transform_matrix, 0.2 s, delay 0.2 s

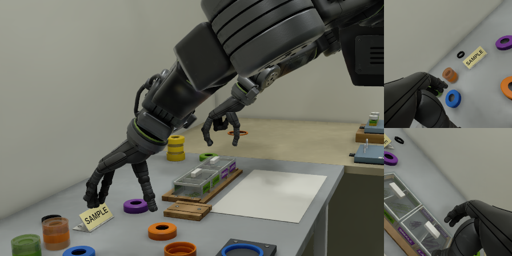R 447 -191 92, -1 -1 -100, 99 11 -1, 50, tips 13 8 104, 20 70 105, 5 71 105, -8 34 55, -18 33 49. L 440 301 100, 0 0 -100, -100 0 0, 81, tips 13 10 103, 18 -89 104, 3 -90 105, -11 -90 102, -24 -88 86. Camera 16 1004 385, 39 -90 -20, -92 -39 -3
right matrix: -0.112 0.994 -0.006 0.447 0.994 0.112 -0.012 -0.191 -0.012 -0.007 -1.000 0.092; gripper: 0.050; thumb: 0.013 0.008 0.104; index: 0.020 0.070 0.105; middle: 0.005 0.071 0.105; ring: -0.008 0.034 0.055; little: -0.018 0.033 0.049
left matrix: 0.000 -1.000 -0.002 0.440 -1.000 0.000 -0.001 0.301 0.001 0.002 -1.000 0.100; gripper: 0.081; thumb: 0.013 0.010 0.103; index: 0.018 -0.089 0.104; middle: 0.003 -0.090 0.105; ring: -0.011 -0.090 0.102; little: -0.024 -0.088 0.086

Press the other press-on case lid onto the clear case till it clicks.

right matrix: -0.200 0.980 -0.011 0.398 0.980 0.200 -0.014 -0.239 -0.011 -0.013 -1.000 0.123; middle: 0.006 0.071 0.105
left matrix: 0.001 -1.000 -0.001 0.439 -1.000 -0.001 0.000 0.300 0.000 0.001 -1.000 0.100
